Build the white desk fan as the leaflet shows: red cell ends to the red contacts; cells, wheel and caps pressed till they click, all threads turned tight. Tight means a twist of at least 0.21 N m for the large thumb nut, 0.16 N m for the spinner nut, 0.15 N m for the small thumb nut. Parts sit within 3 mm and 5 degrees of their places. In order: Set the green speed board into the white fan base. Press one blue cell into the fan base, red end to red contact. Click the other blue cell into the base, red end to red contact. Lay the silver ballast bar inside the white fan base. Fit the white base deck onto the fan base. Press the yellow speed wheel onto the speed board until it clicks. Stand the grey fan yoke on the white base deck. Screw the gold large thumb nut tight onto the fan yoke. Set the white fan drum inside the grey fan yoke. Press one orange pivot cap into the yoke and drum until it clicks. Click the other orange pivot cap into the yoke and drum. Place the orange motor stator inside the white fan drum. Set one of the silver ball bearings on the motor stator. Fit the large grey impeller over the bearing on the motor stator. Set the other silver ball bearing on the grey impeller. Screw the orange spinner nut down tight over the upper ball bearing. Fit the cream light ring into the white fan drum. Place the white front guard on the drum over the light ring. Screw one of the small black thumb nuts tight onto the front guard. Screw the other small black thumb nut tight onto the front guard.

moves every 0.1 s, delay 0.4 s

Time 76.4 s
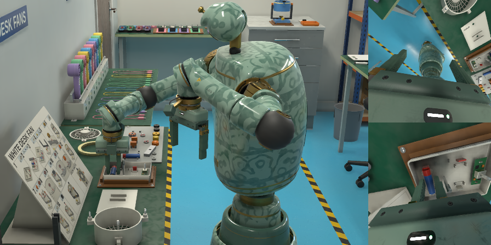C519 R443697678500600498600500503024e465649747 L506643597500600500435500576110e557608550

R496498519500481499500
R497501519500481499500
R498502519501481500500
R498501519501482501500
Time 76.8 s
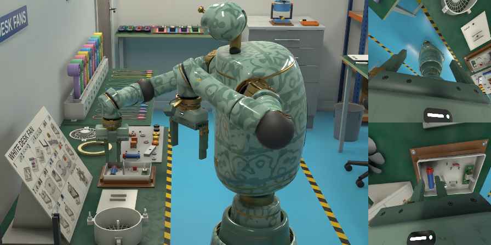C519 R442688682500600498598500518027e463643752 L506643597500600500435500576110e557608550

R499501519500482500500
R501501518500481500503
R503501517500481500500
R505502517500482500500
